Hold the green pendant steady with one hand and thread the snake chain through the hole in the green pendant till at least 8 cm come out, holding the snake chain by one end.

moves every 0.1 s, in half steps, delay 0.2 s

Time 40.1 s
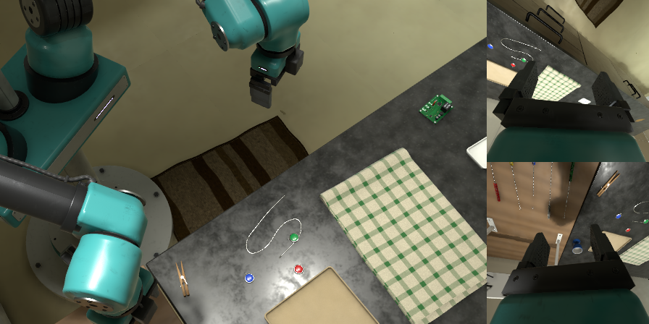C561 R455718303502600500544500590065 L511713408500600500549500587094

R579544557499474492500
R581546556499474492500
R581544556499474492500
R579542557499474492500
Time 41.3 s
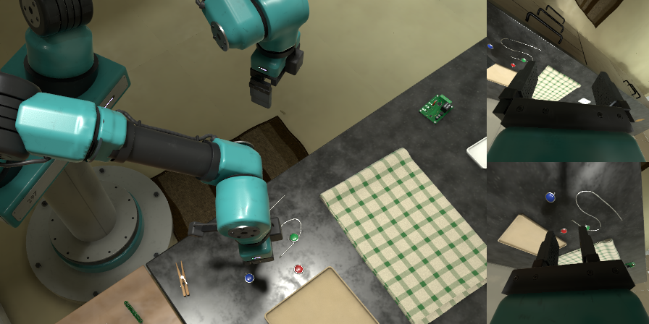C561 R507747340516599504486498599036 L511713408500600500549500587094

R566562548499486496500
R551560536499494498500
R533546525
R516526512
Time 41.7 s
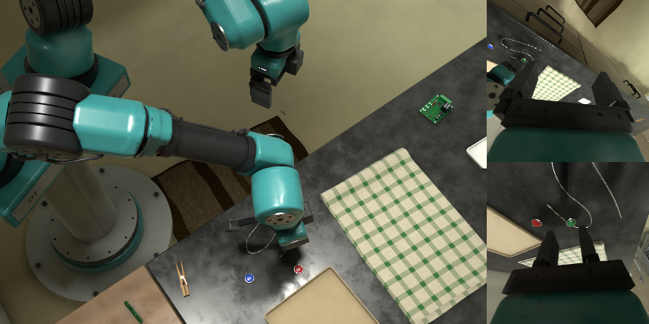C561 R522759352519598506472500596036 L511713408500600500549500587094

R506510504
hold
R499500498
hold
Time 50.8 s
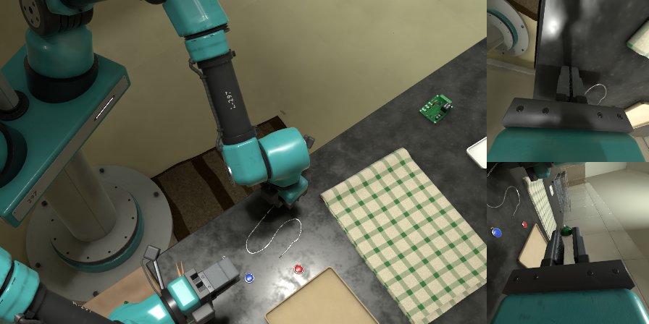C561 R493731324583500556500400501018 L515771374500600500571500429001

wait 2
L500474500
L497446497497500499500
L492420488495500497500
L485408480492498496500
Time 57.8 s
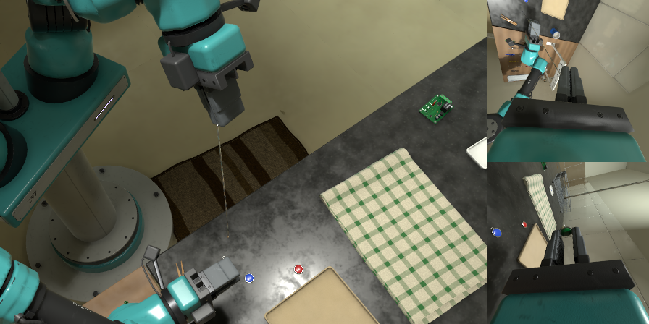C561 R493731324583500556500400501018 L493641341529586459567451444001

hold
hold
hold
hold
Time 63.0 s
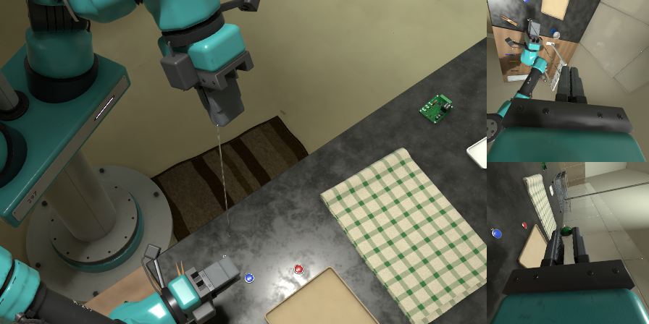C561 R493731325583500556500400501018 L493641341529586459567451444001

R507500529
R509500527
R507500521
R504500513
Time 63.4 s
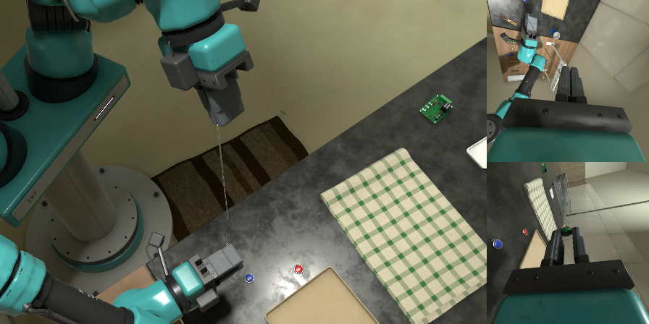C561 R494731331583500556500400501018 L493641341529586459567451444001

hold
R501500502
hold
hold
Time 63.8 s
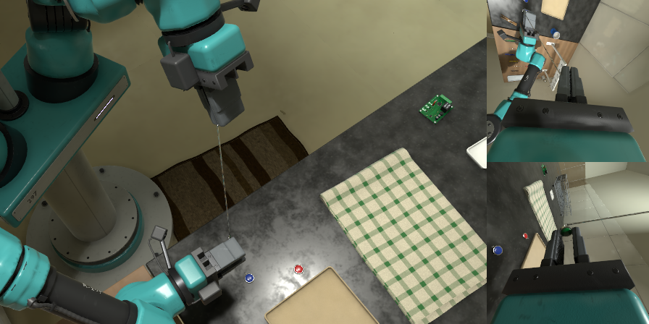C561 R495731333583500556500400501018 L493641341529586459567451444001

L502502499
L502506499
L500508500
L500508500
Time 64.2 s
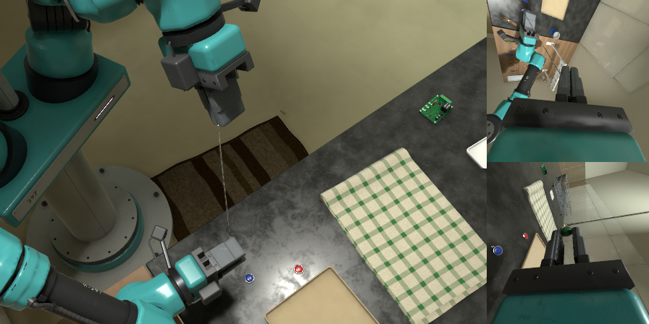C561 R495731333583500556500400501018 L493641341529586459567451444001

L500510500
L500514500
L500514500
L500516500
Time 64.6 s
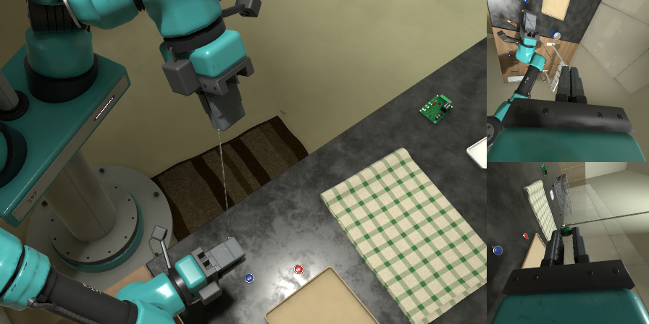C561 R495731333583500556500400501018 L493643341529586459567451444001

hold
L500504500
hold
hold
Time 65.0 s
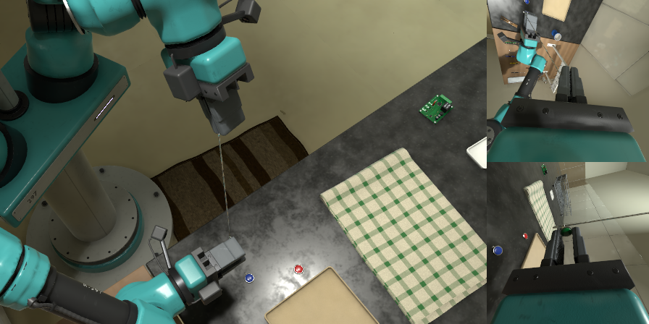C561 R495731333583500556500400501018 L493646341529586459567451444001

hold
hold
hold
hold
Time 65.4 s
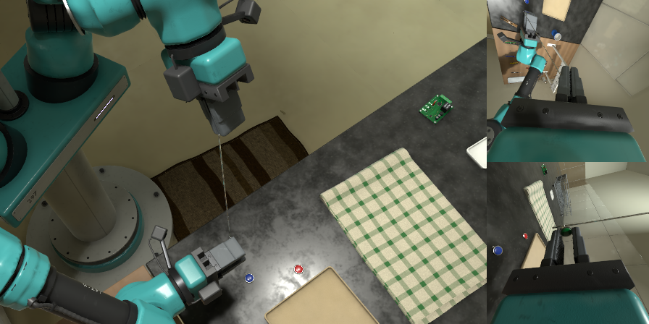C561 R495731333583500556500400501018 L493646341529586459567451444001

hold
hold
L500514500
L500532500
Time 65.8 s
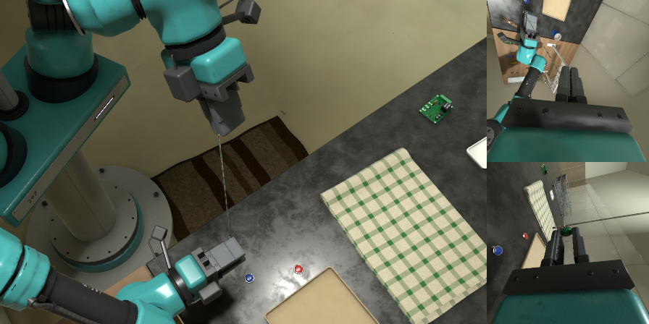C561 R495731333583500556500400501018 L493646341529586459567451444001

L501546502
L500554500
L500558500
L500560500
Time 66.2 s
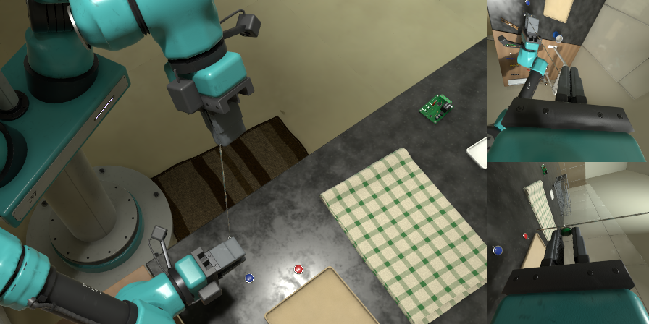C561 R495731333583500556500400501018 L493653341529586459567451444001

L500556500
L500556500
L500556500
L501556502
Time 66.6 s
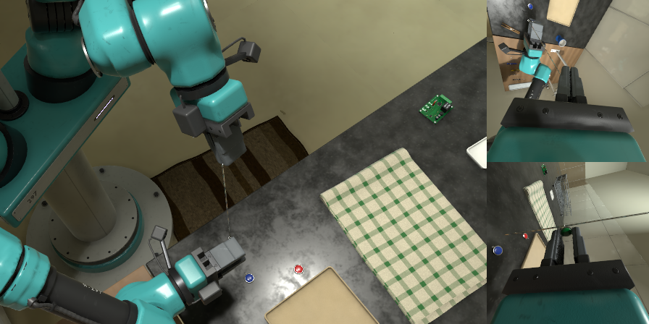C561 R495731333583500556500400501018 L493666341529586459567451444001

L500544500
L500528500
L498514501
hold
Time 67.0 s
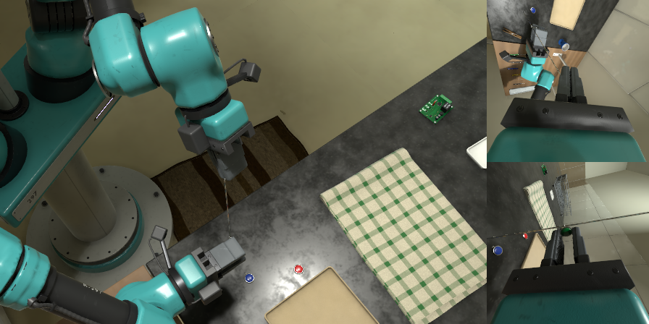C561 R495731333583500556500400501018 L493677341529586459567451444001

L500500500
hold
hold
R504506505493498504500 L516508516501502502500
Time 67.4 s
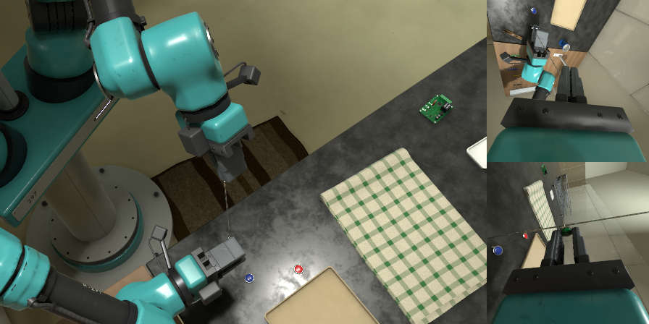C561 R495731333583500556500400501018 L493678341529586459567451444001

R507514510485496511500 L531516532503502503500
R511522513478496516500 L537524536503500503500
R513526513474496519500 L531530532503500503500
R515526514473494521500 L529532531503500503500
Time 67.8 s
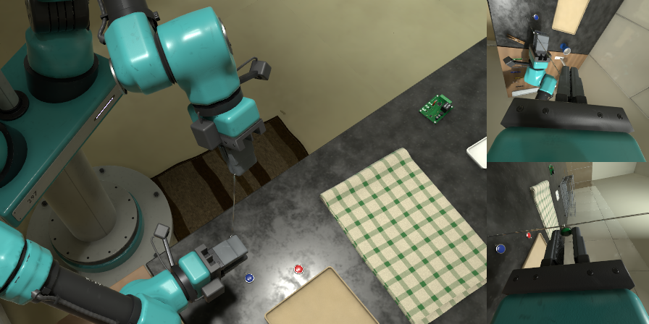C561 R496733335582509557505400508018 L498680346527587460567453443001

R515526514469494522500 L525532526503500503500
R513526515471496520500 L519534521503500503500
R513528515471496520500 L519536519501500504500
R513528513471496522500 L518536517501500504500
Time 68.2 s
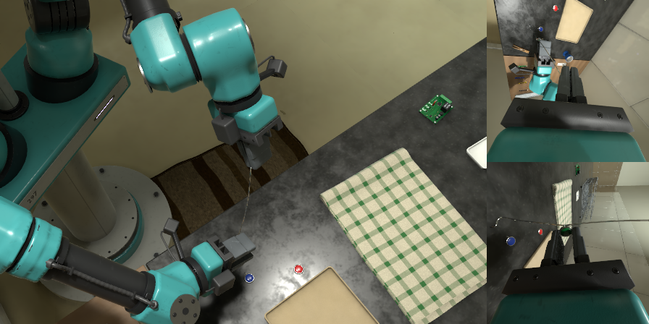C561 R499739338576532556518406529018 L503687351525589461568456442001

R514526512471494522500 L518536517504500505500
R514526512471494522500 L516536518
R513526513471496520500 L518536517503502503500
R513526513471496520500 L518538517503502503500
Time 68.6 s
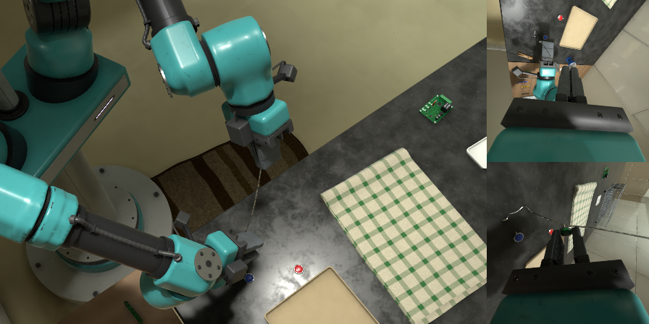C561 R502745341567555550530418549018 L507695355522590463569459441001

R513528513471494522500 L518540517503500503500
R513528513471494522500 L521540520503500503500
R511526513471496520500 L521538519503500503500
R511524513471496520500 L521540519501500504500
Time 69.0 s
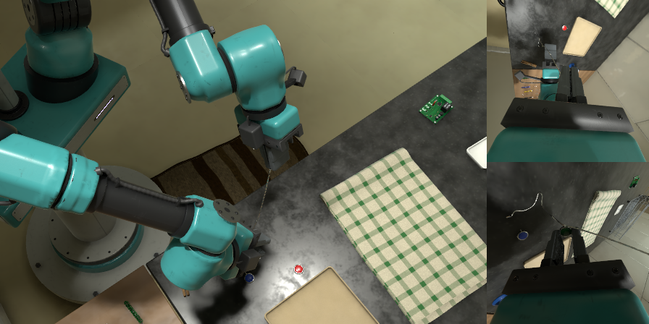C561 R505750343556574538539436567018 L511704359519592465570462440001

R513524513471494522500 L521538520501500504500
R512526511471494522500 L521540520504500505500
R510526511471496520500 L522542522504500505500
R510526511473496519500 L521542520503502503500
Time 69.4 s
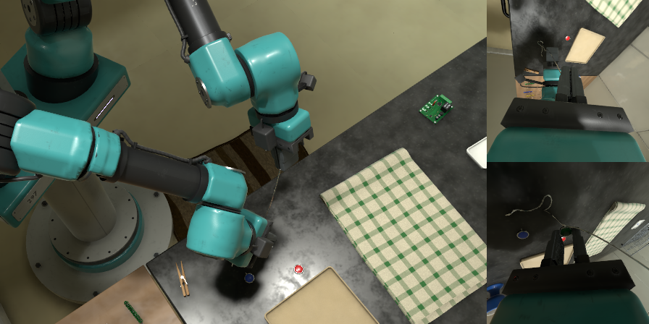C561 R507755346544586525543455578018 L515711363517592466571464439001

R510526511471494522500 L526542521503502503500
R512526511471494522500 L526542521503500503500
R514524512473496519500 L527542525503500503500
R521526520479496513500 L534548533503500503500
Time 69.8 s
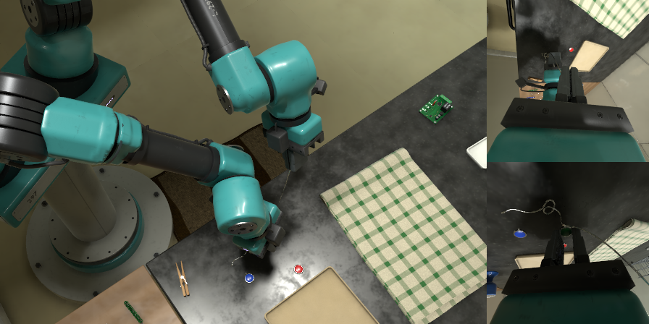C561 R510761348528596504545484588018 L521721368513594468571469437001

R528526527486498509500 L543550543501500504500
R526522527 L543546543501500504500
R519516519 L538540538503500503500
R509508510 L531542532503500503500
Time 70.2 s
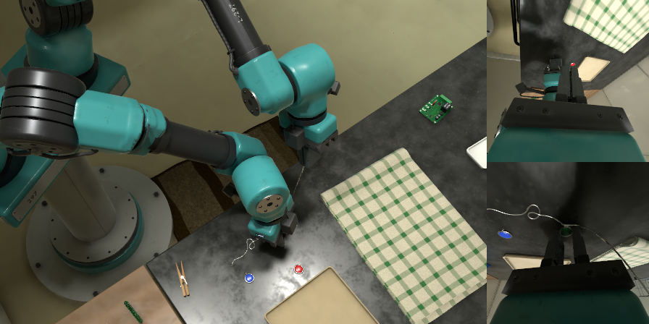C561 R515766353519598491544500590018 L529732377511595470572472437001

L531548532503500503500
L532552534503502503500
L535558537503502503500
L537558536503500503500
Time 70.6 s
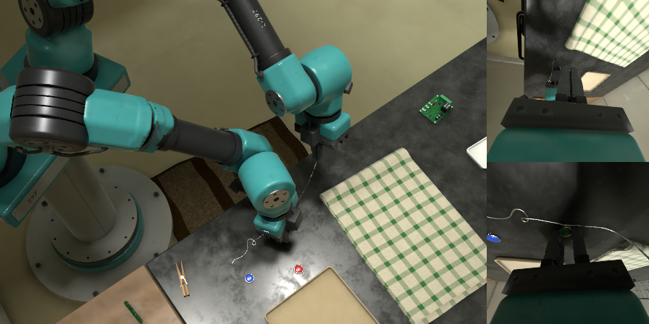C561 R517768355519598491544500590018 L535740383508595471573475436001

L537562536503500503500
L534560535503500503500
L531560532503500503500
L522552522
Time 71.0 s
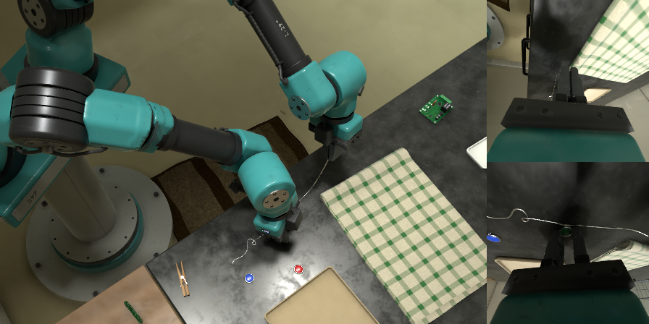C561 R517768355519598491544500590018 L544755392505596474573478435001

L515546514
L506534506500500500500
L503524503
L500510500
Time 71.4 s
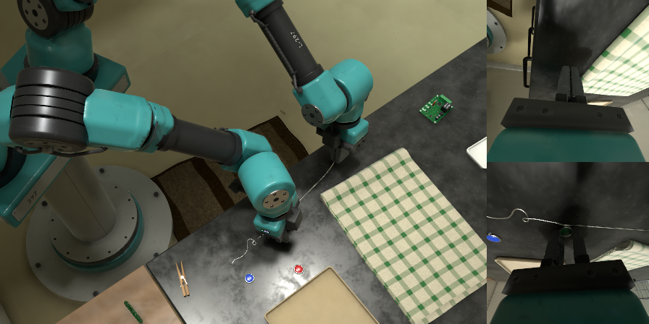C561 R517768355519598491544500590018 L548766396504597475573480435001

L500504500
hold
hold
R500500500500500500510 L500500500500500500514
hold
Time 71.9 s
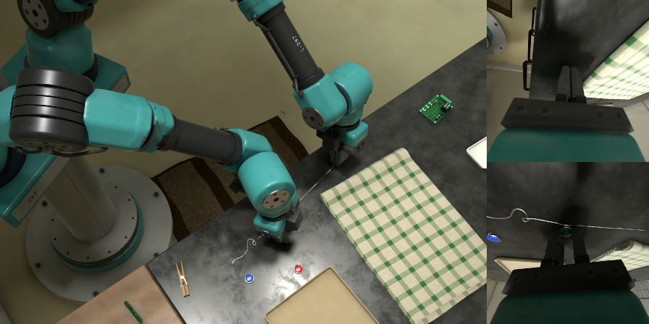C561 R517768355519598491544500590018 L548768397504597475573480435001

hold
hold
R500496500 L500496500
R499474498 L500476500
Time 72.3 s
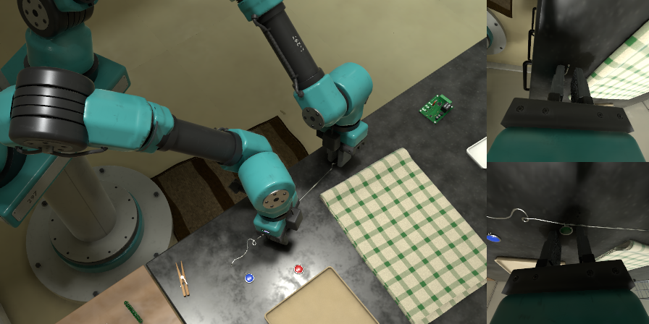C561 R517768355519598491544500590028 L548768397504597475573480435015

R495450497 L501452502
R479432492 L501432516
R460424486 L502424531
R450420480 L500418540
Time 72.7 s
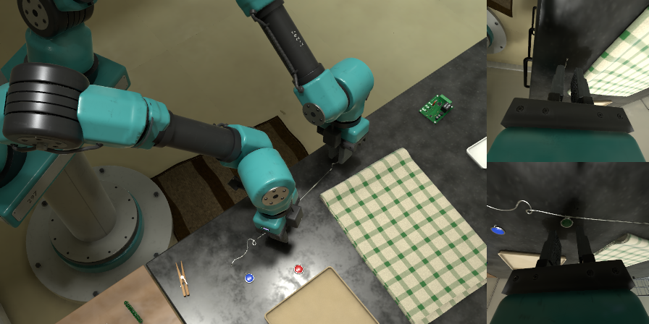C561 R516762355519598491544500590028 L548763397504597475573480435015

R447426479 L500424540
R458442482 L502442531
R473462488 L502462520
R487482494 L501482510
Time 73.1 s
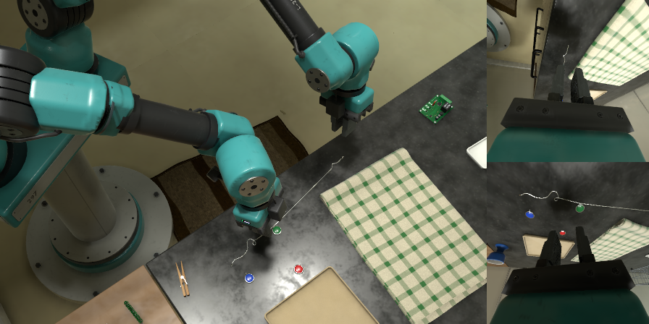C561 R506745351519598491544500590028 L548746405504597474573480435015

L499494504
hold
hold
hold
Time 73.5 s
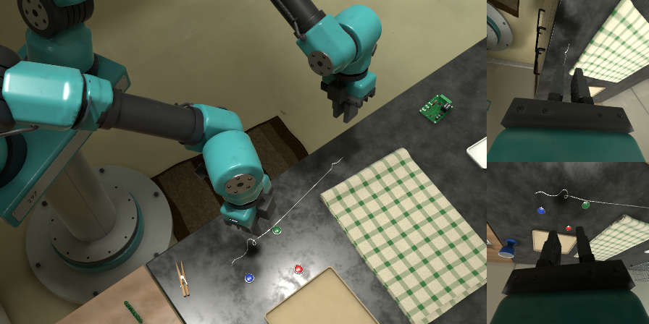C561 R503740349519598491544500590028 L549741407504597475573480435015

hold
hold
hold
hold
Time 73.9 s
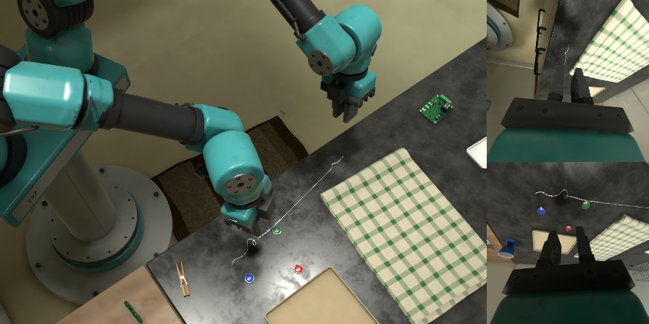C561 R503740349519598491544500590028 L549741407504597475573480435015

hold
hold
hold
hold
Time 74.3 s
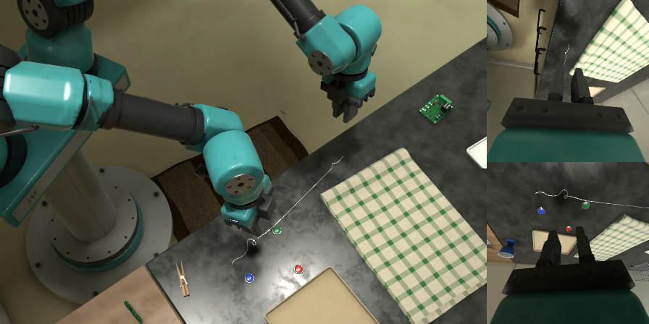C561 R503740349519598491544500590028 L549741407504597475573480435015

hold
hold
hold
hold
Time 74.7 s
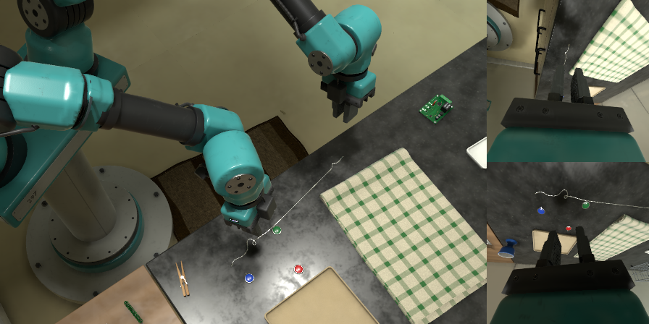C561 R503740349519598491544500590028 L549741407504597475573480435015

hold
hold
hold
hold
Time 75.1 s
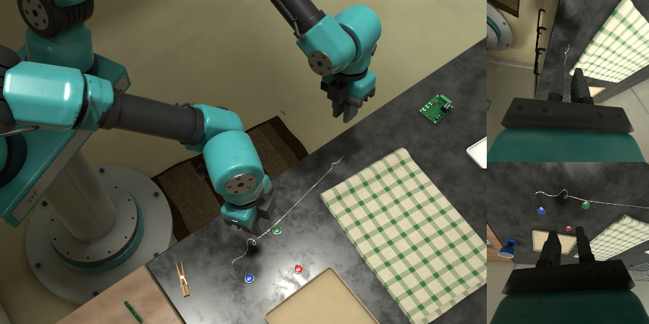C561 R503740349519598491544500590028 L549741407504597475573480435015

hold
hold
hold
hold
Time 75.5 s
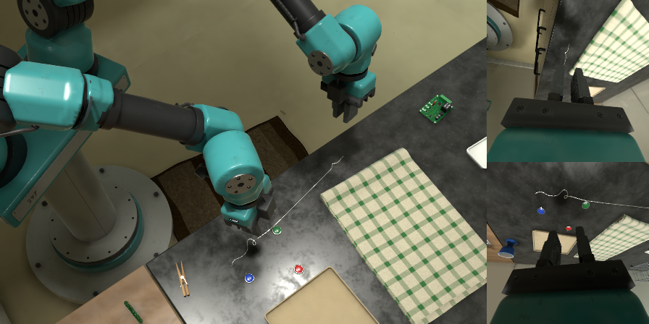C561 R503740349519598491544500590028 L549741407504597475573480435015

hold
hold
hold
hold
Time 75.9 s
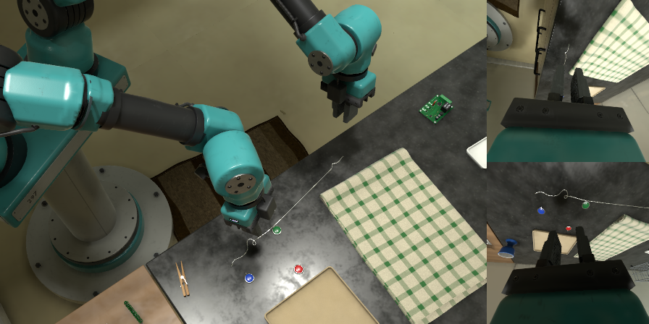C561 R503740349519598491544500590028 L549741407504597475573480435015

hold
hold
hold
hold
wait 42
done
